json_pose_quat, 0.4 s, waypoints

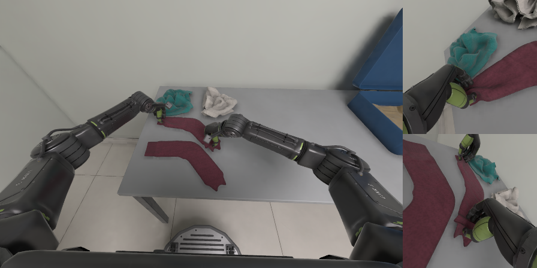R 516 -34 776, -1 0 -100, 84 54 -1, 24, tips 15 28 124, 21 67 125, 4 68 125, -13 65 121, -28 67 110. L 666 229 775, 0 0 -100, -100 6 0, 21, tips 15 -31 123, 21 -67 125, 4 -68 124, -13 -64 122, -28 -67 110. Base. Head 1 50. Camera 98 2 1332, 64 2 -77, 3 -100 0
{"right": {"position": [0.516, -0.034, 0.776], "rotation": [0.007, -0.477, -0.879, 0.001], "gripper": 0.024, "thumb": [0.015, 0.028, 0.124], "index": [0.021, 0.067, 0.125], "middle": [0.004, 0.068, 0.125], "ring": [-0.013, 0.065, 0.121], "little": [-0.028, 0.067, 0.110]}, "left": {"position": [0.666, 0.229, 0.775], "rotation": [0.001, -0.685, 0.728, 0.000], "gripper": 0.021, "thumb": [0.015, -0.031, 0.123], "index": [0.021, -0.067, 0.125], "middle": [0.004, -0.068, 0.124], "ring": [-0.013, -0.064, 0.122], "little": [-0.028, -0.067, 0.110]}, "base": [0.000, 0.000, 0.000], "head": [0.026, 0.872]}

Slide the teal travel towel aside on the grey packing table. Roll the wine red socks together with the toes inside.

{"right": {"position": [0.516, -0.035, 0.771], "rotation": [0.009, -0.478, -0.878, 0.005], "gripper": 0.000, "thumb": [0.017, 0.053, 0.116], "index": [0.020, 0.054, 0.122], "middle": [0.004, 0.060, 0.123], "ring": [-0.013, 0.063, 0.121], "little": [-0.028, 0.064, 0.110]}, "left": {"position": [0.665, 0.230, 0.770], "rotation": [-0.001, -0.685, 0.729, 0.004], "gripper": 0.000, "thumb": [0.017, -0.054, 0.115], "index": [0.021, -0.053, 0.121], "middle": [0.004, -0.059, 0.122], "ring": [-0.013, -0.062, 0.122], "little": [-0.028, -0.064, 0.110]}}
